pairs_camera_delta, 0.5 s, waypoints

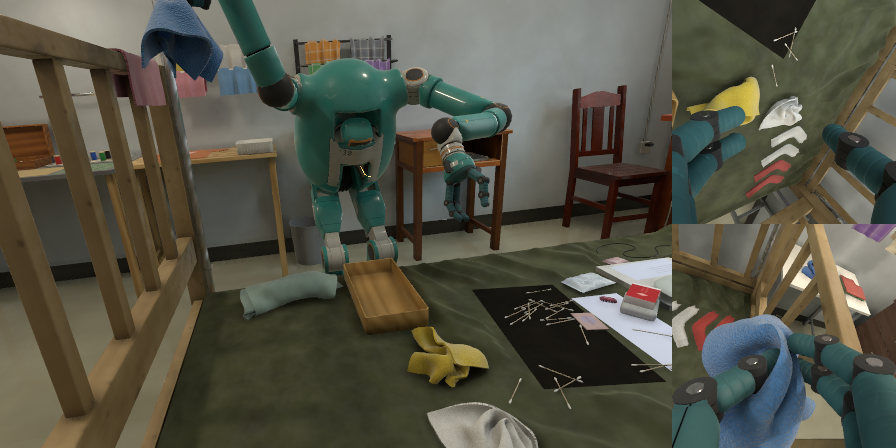R -283 -393 655, -11 77 -63, -89 -35 -28, 1, tips 0 -7 142, 12 11 145, -12 10 147. L 333 -37 924, 17 90 -39, 42 -43 -80, 59, tips 0 39 146, 12 -37 147, -12 -38 147. Base. Camera 597, -6 -94 -32

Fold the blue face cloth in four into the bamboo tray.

R: position x=+39 y=+25 z=+20 rotation rx=+0.3 ry=+0.3 rz=-0.8 grip=-1 thumb thumb_x=+0 thumb_y=+12 thumb_z=-6 index index_x=+0 index_y=-12 index_z=-5 middle middle_x=+0 middle_y=-17 middle_z=-8 | L: position x=+0 y=+0 z=+0 grip=+1 thumb thumb_x=+0 thumb_y=+0 thumb_z=+0 index index_x=+0 index_y=+0 index_z=+0 middle middle_x=+0 middle_y=+0 middle_z=+0
